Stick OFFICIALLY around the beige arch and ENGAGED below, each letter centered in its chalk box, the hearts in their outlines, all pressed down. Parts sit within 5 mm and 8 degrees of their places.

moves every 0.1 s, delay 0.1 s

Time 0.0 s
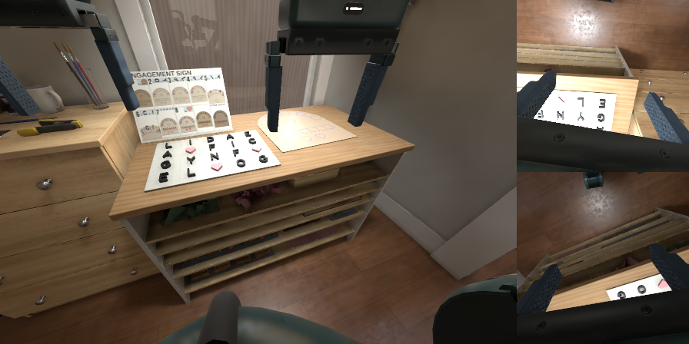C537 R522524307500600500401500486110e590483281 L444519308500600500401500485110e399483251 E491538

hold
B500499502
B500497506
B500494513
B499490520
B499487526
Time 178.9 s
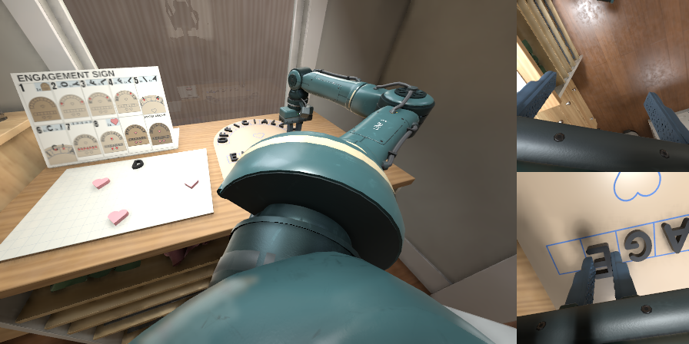C539 R536587400500600500405500469021e572534335 L404518216500600500467500405110e434482150 E428540

R500514499501500501500
R500514499
R500511499
R500506500
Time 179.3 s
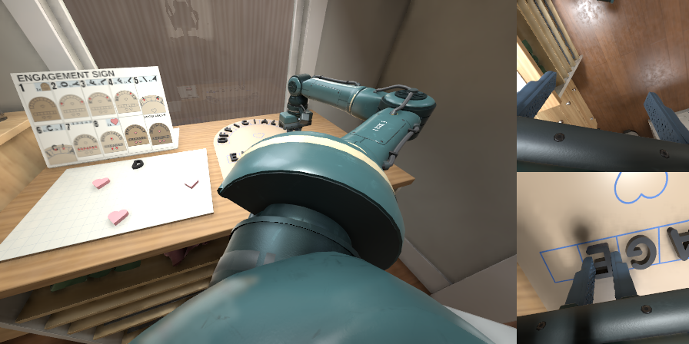C539 R536592400500600501405500469021e573535334 L404518216500600500467500405110e434482150 E428540

hold
hold
R500501500500500500510
R500501500500500500507
hold
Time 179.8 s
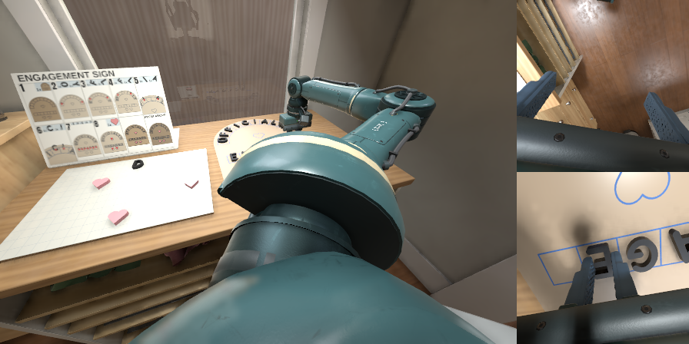C539 R536593400500600501405500469027e573536334 L404518216500600500467500405110e434482150 E428540

hold
R500497500
R500492500
R503491501
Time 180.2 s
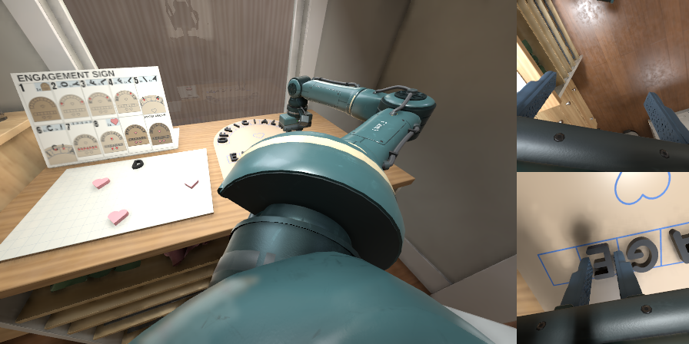C539 R536592400500600501405500469028e573535334 L404518216500600500467500405110e434482150 E428540

R509495502
R510499502
R505502501
R501505501
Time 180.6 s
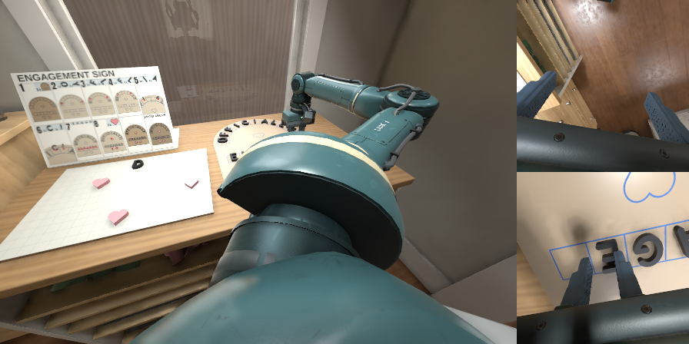C539 R539590400500600501405500469028e574535334 L404518216500600500467500405110e434482150 E428540

R500507500
R500506500
R500507500
R500500500
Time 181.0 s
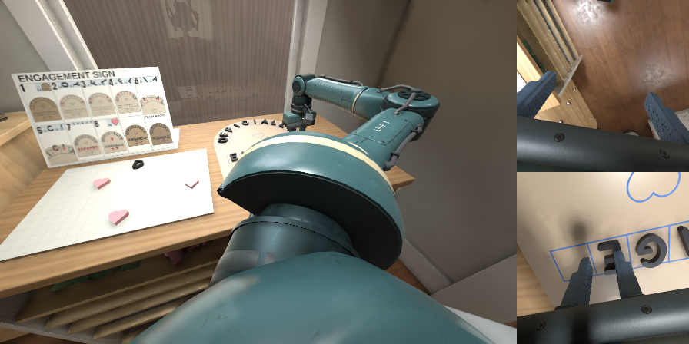C539 R539591401499600501405499469028e574535334 L404518216500600500467500405110e434482150 E428540

R500489500
R500483500
hold
hold
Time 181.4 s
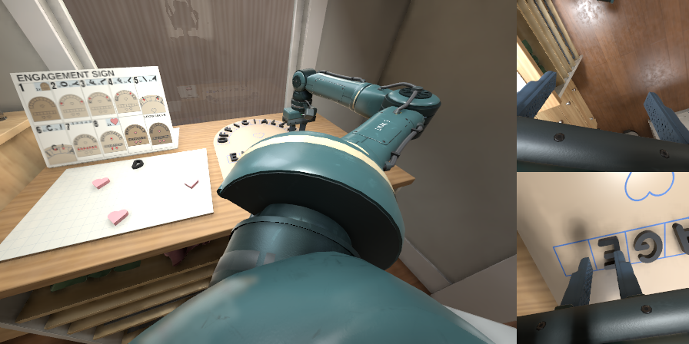C539 R539587400499600501405500469028e574534334 L404518216500600500467500405110e434482150 E428540

hold
hold
R491494498500500500516
R481488495
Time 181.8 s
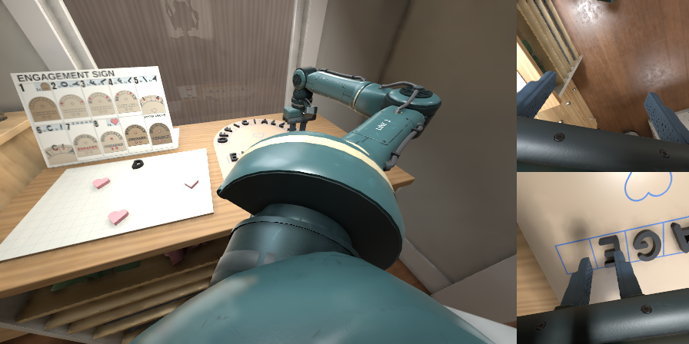C539 R539586400500600501405500469028e574534334 L404518216500600500467500405110e434482150 E428540

R467486492
R456487490e488502513
R446492488e482504519
R440497486
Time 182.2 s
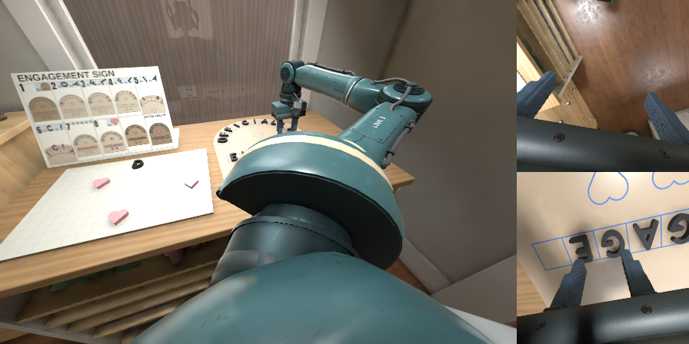C539 R526581398500600501405500469044e570533337 L404517216500600500468500405110e434482150 E428540

R437500485500501500500
R437501485
R436500486
R437500486500501500500
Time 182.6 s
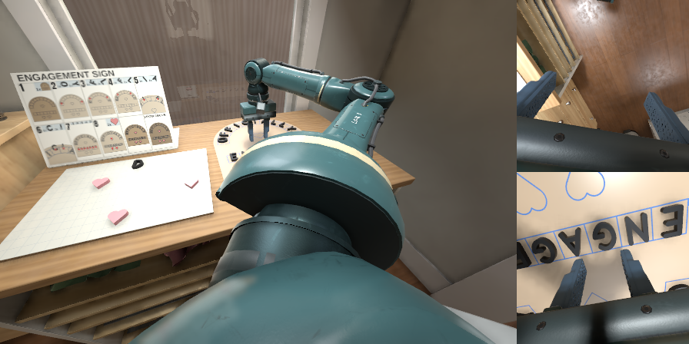C539 R499580392500600500405500470044e559534348 L404517216500600500467500405110e434482150 E428540

R437500485
R437500485
R438501486
R437501486500501501500
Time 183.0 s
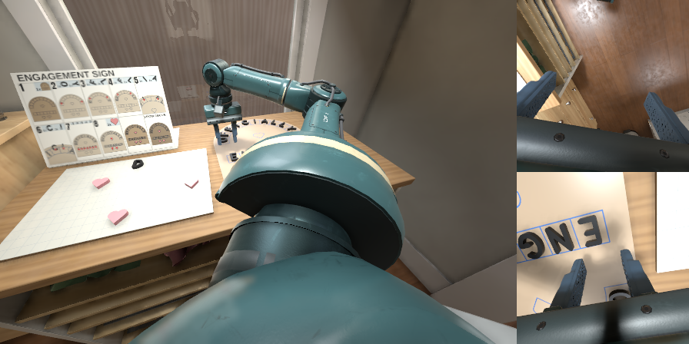C539 R471580386500600500404500471044e539539358 L404517216500600500467500405110e434482150 E428540

R436500485e443509509
R437500485e440505504
R437500486501501500500e440505498
R437501485e438503493
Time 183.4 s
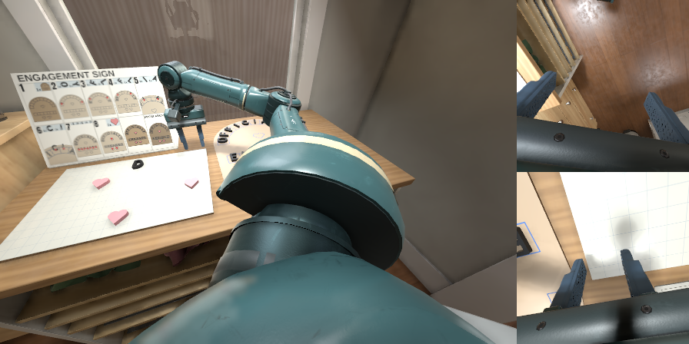C539 R443580380500600499404500472044e514543362 L404518216500600500467500405110e434482150 E428540

R437501485e440501487
R438502486500500501500e440498482
R443507487
R451510489
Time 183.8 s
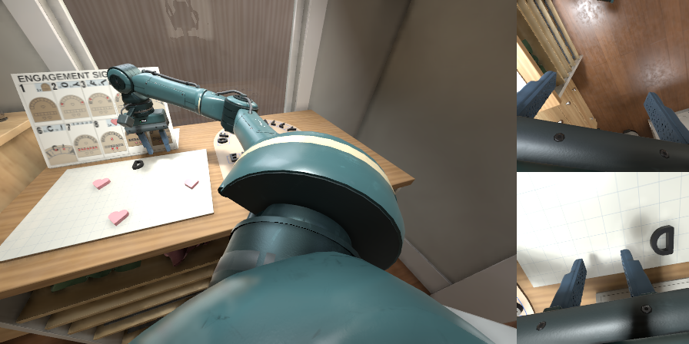C539 R416581373501600499404500473044e486544357 L404518216500600500467500405110e434482150 E428540

R464509492
R476507495
R489504499500501501500
hold
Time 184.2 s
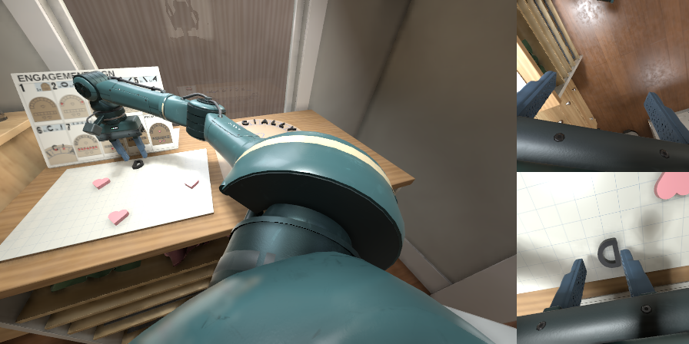C539 R399584370500600500404500473044e469543349 L404518216500600500467500405110e434482150 E428540

R500500501
hold
R500501500
R499507502
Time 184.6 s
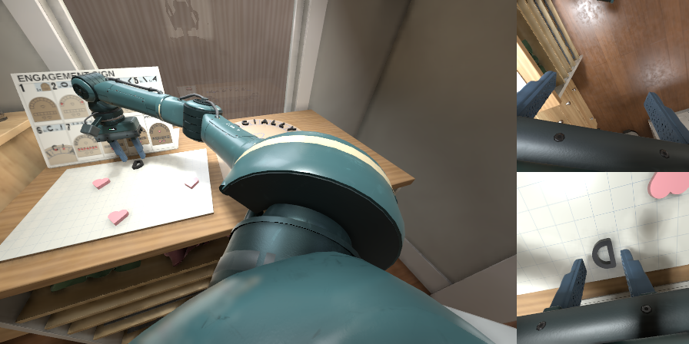C539 R398585370500600499404500473044e469543348 L404518216500600500467500405110e434482150 E428540

R499512503501500500500
R499515502
R500515501
R500510501
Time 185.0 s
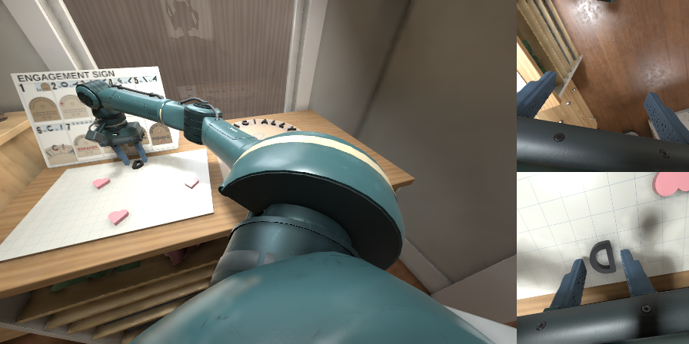C539 R398590371500600500404500473044e469545348 L404518216500600500467500405110e434482150 E428540

hold
hold
hold
R500500500500500500460
R500500500500500500460
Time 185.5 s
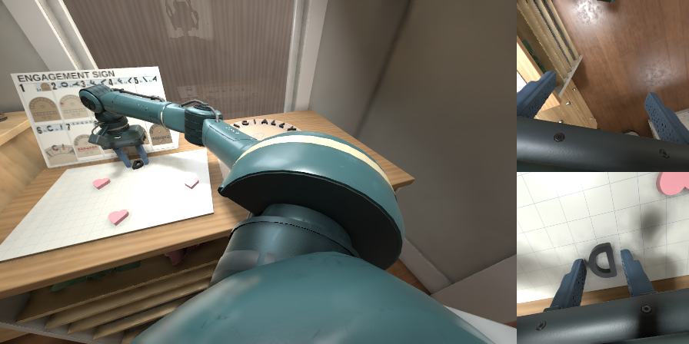C539 R398591371500600500404500473044e469546348 L404518216500600500467500405110e434482150 E428540

R501500500500500500460
hold
hold
hold
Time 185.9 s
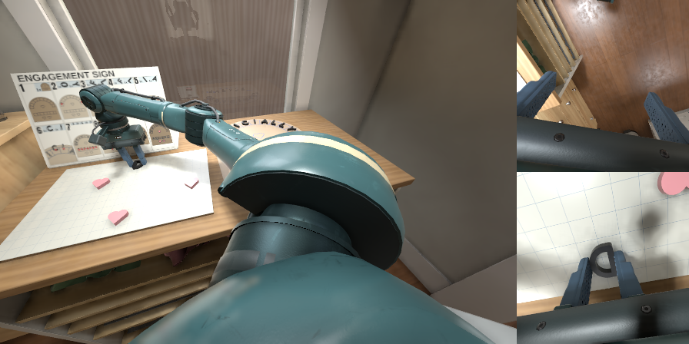C539 R398591371500600500404500473029e469546348 L404518216500600500467500405110e434482150 E428540

R500496500
R502490500
R510482502
R523476506
R539479511e539493523
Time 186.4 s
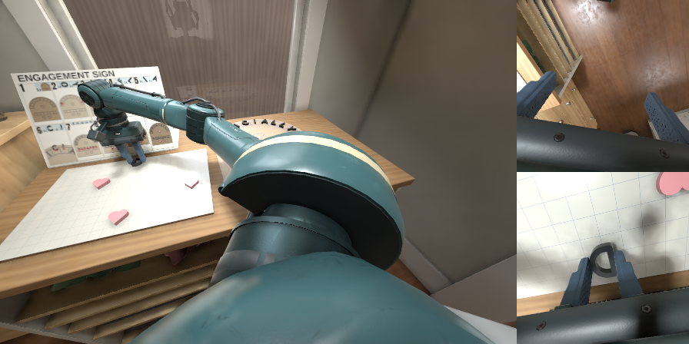C539 R399588371500600500404500473029e471545349 L404518216500600500467500405110e434482150 E428540

R554488514
R563495515499499499500
R566498515
R565500515
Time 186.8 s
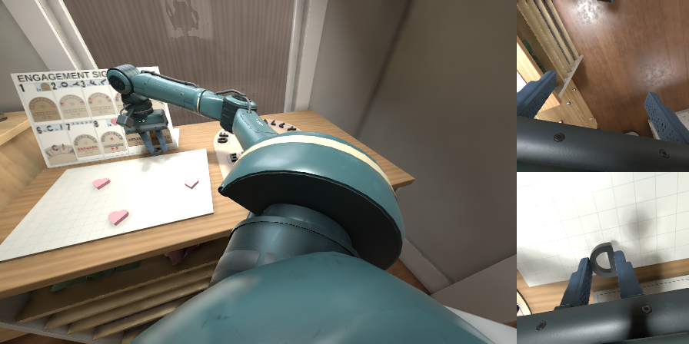C539 R421581376499600501404500473029e492544359 L404518216500600500467500405110e434482150 E428540

R565501516500499499500
R565501516
R566500515499499500500
R566500515
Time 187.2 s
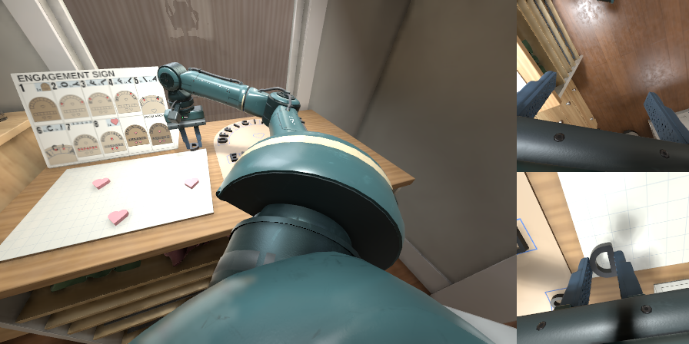C539 R449581382500600501404500472029e520543362 L404518216500600500467500405110e434482150 E428540

R565500516
R564500516499499499500e551490483
R564499515
R564499515
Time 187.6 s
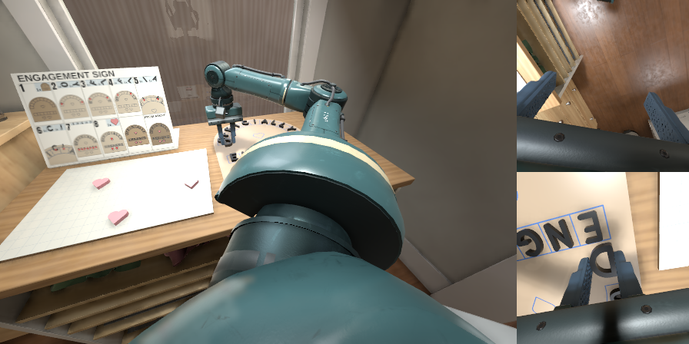C539 R478581389500600500404500471029e545537356 L404518216500600500467500405110e434482150 E428540

R564500515
R564500515500499500500
R564500515e530496476
R564500516e525498478
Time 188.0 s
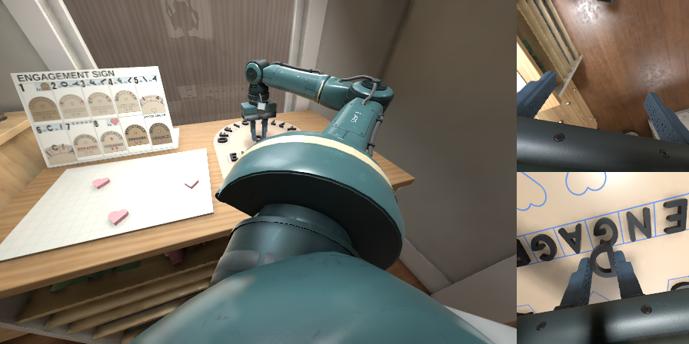C539 R506581395500600500405500470029e562533345 L404518216500600500467500405110e434482150 E428540

R563502516e520499481
R560506514500499499500e516501484
R553511512
R542512510
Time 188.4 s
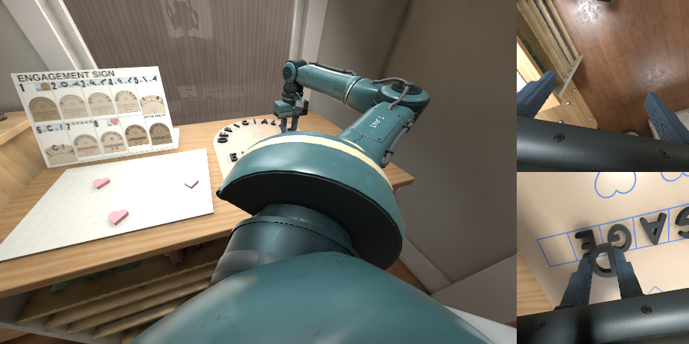C539 R534582401500600500405500469029e571533336 L404518216500600500467500405110e434482150 E428540

R529510508500500500500
R517507505
R507503502
hold
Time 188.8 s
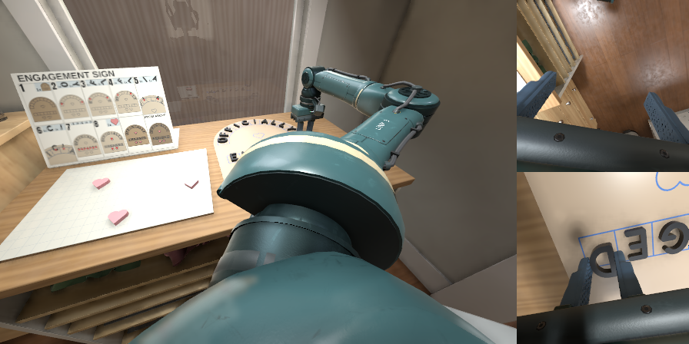C539 R548587404500600500405500469029e574534334 L404518216500600500467500405110e434482150 E428540

hold
hold
R500508499
R500515498
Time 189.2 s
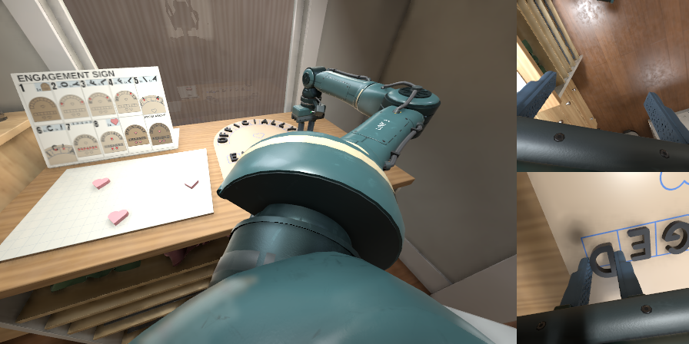C539 R548587404500600500405500469029e574534334 L404518216500600500467500405110e434482150 E428540

R500515499
R500511500
hold
R500502500
